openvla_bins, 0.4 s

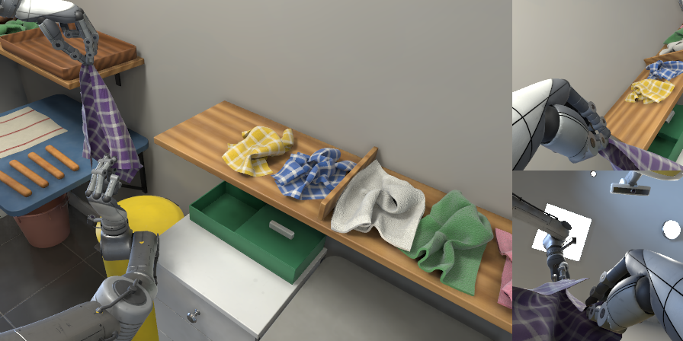R -341 -22 935, 25 -97 7, -17 -12 -98, 0, tips 18 46 133, 25 59 136, 8 55 134, -11 47 60. L -358 -236 835, 24 68 69, -87 46 -15, 0, tips 18 -48 133, 26 -56 135, 6 -55 134, -11 -46 61. Base. Camera 1637, 7 -80 -60

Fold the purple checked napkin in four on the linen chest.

140 137 121 88 127 144 0 128 128 128 128 128 128 128 128 128 128 128 128 127 137 132 122 129 125 0 128 128 128 128 128 128 128 128 128 128 128 128 128 128 128
